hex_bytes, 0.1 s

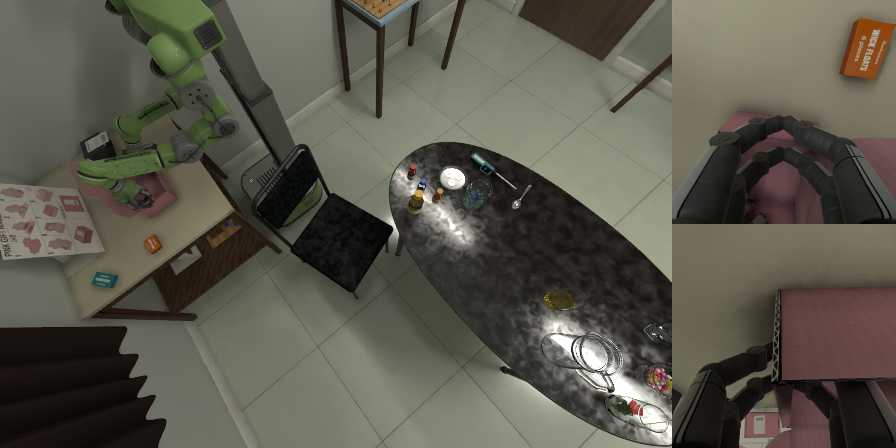R -1078 1055 706, -39 87 -31, 62 0 -78, 3, tips 18 -9 143, 18 10 143, -18 9 143, -18 -9 143. L -935 977 495, -3 100 2, -69 -1 -72, 0, tips 18 4 146, 18 -6 146, -18 -5 146, -18 6 146. Base. Camera 1092, -12 93 34, 99 13 0

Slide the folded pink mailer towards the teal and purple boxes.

7FF7FC802800800800FFF8008008008008008008008008008008008007F280584381280A84EFFF8008008008008008008007F4801800800800800800800
